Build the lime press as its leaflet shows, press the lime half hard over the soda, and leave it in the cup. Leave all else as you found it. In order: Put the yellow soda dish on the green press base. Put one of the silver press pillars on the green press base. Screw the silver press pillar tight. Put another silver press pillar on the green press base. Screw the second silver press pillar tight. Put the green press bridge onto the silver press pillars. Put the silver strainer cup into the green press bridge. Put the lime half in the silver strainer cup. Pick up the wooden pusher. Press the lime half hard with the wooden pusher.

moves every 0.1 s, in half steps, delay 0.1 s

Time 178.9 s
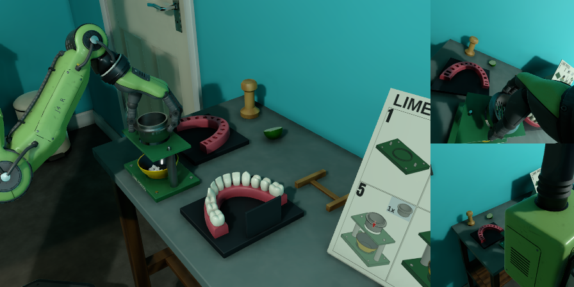C530 R457614468501600499599500514068t514496625i521578625m504580625r487577622e397606414

R500506500498498499500
R500508500498496499500
R497506501
R497506501500498500500
R500504500498498499500
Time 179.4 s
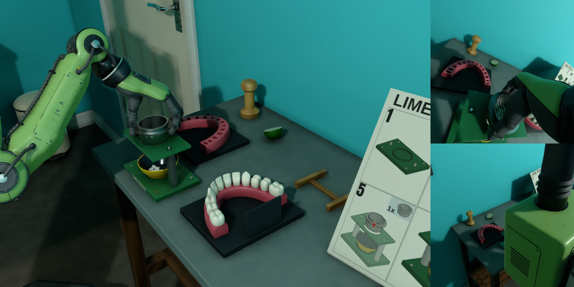C530 R457616467501600498598500517068t514496625i521578625m504580625r487577622e395606413

R500504500498498499500t500516502
hold
hold
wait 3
R500502500500498500500t500508502i500496500m500496500r500498500
R500506500t499500500i500499500m500499500r500499500
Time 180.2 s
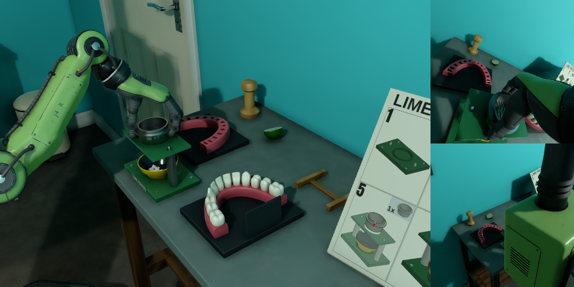C530 R457617467501600497598500519068t515496625i521578625m504580625r487576622e395606413

Rt500499500i500502500m500502500r500502500
Rt500499500i500503500m500503500r500503500
Rt500499500i500504500m500504500r500505500
Rt500497499i500512500m500513500r500512500
Ri500521500m500525499r501520501
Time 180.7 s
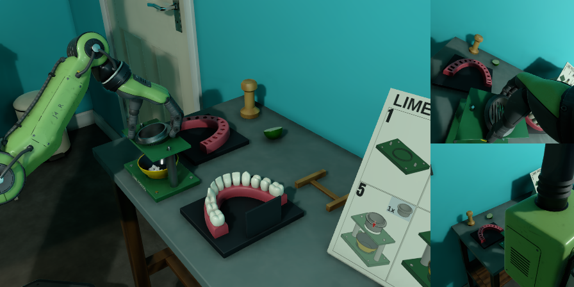C530 R457618467501600497598499519075t515492624i521581625m504582625r487580622e394606412

Rt500497499m500526498r501519499
Rr500514499
Ri500503500m500502500
Rt500501500m500495501
Rt500502501m500494501
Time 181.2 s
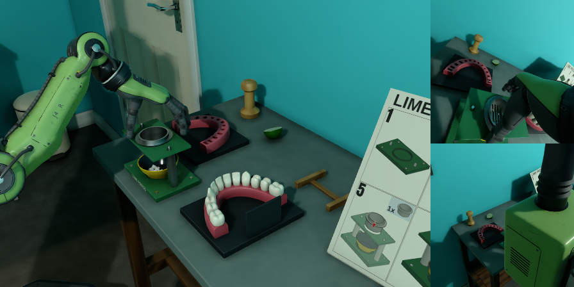C530 R457618467501600497598499519096t515488623i521603625m504610624r487603622e394606412

hold
hold
R500480500500504500500
R503460503500506500500
R523454512500508500500
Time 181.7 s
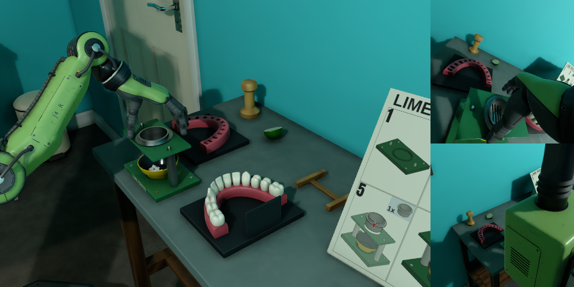C530 R457617467501600497598500518096t515490624i521603625m504604625r487604622e395606413

R543462523500506500500
R566472535500504500500
R582482543
R591492548502500501500
R593498549503498499500
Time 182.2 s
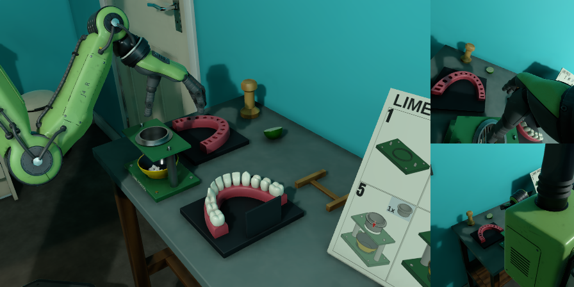C530 R470608474500600497599500514096t515490624i521603625m504604625r487604622e409605426

R594502547501496498500
R594504547501494498500
R593508549500494500500
R593514549501494498500
R592520546501494498500
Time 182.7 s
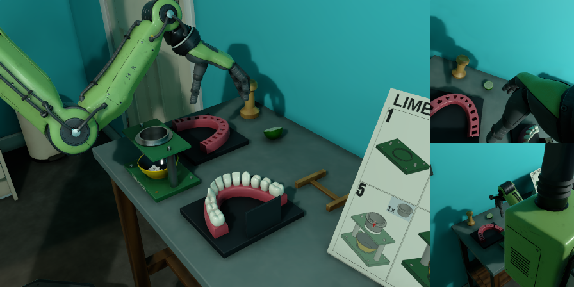C530 R494608487500600498598501518096t515491624i521603625m504604625r487604622e423599442

R590528546501494498500
R585538542503494499500
R576548539503494499500
R563560532503494499500
R551570524503494499500
